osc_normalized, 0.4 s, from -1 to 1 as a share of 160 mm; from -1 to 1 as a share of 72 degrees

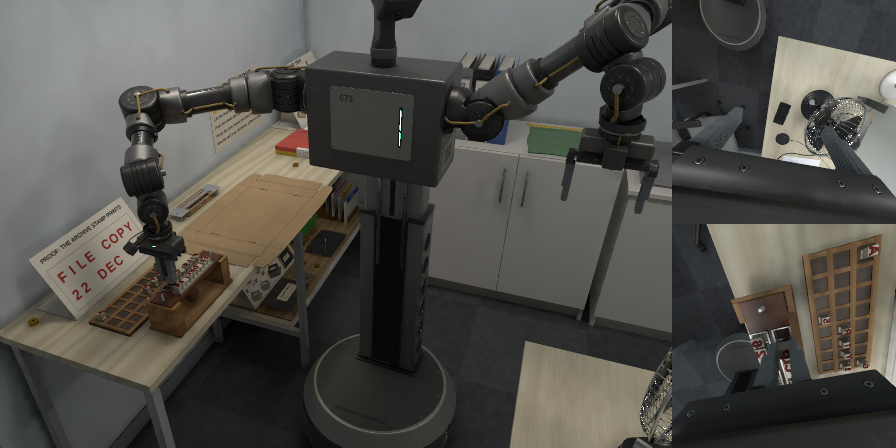R 469 -427 133, 0 0 -100, 5 -100 0, 15. L 354 524 502, 0 0 -100, 0 100 0, 110. Base. Camera 1315 448 976, -77 -36 -52, -41 91 -2

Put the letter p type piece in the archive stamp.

[-0.004, 0.002, -0.029, 0.000, 0.000, 0.000, 0.86, 0.000, 0.000, 0.000, 0.000, 0.000, 0.000, -1.00, 0.000, 0.000, 0.000]
